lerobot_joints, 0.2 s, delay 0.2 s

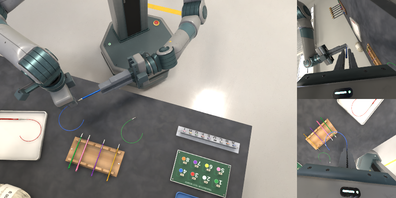R joints 101 67 -89 90 94 -102 114, 582 -522 1017, 0 0 -100, -100 0 0, 2. L joints 48 -14 -50 73 -90 39 20, 582 -408 1008, 0 -100 0, 29 0 -96, 13. Torso joints 652. Camera 947 -423 1775, -31 17 -94, 48 88 0
{"right_j1.pos": 101.4, "right_j2.pos": 67.0, "right_j3.pos": -88.6, "right_j4.pos": 90.3, "right_j5.pos": 94.3, "right_j6.pos": -101.9, "right_j7.pos": 113.7, "right_grip.pos": 2, "left_j1.pos": 48.0, "left_j2.pos": -13.6, "left_j3.pos": -49.7, "left_j4.pos": 72.7, "left_j5.pos": -90.3, "left_j6.pos": 38.8, "left_j7.pos": 20.3, "left_grip.pos": 10, "t1.pos": 652.4}

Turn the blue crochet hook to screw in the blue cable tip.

{"right_j1.pos": 101.3, "right_j2.pos": 67.1, "right_j3.pos": -88.6, "right_j4.pos": 90.3, "right_j5.pos": 94.2, "right_j6.pos": -101.8, "right_j7.pos": 113.7, "right_grip.pos": 0, "left_j1.pos": 48.0, "left_j2.pos": -13.7, "left_j3.pos": -49.7, "left_j4.pos": 72.5, "left_j5.pos": -90.3, "left_j6.pos": 38.7, "left_j7.pos": 82.6, "left_grip.pos": 10, "t1.pos": 653.2}
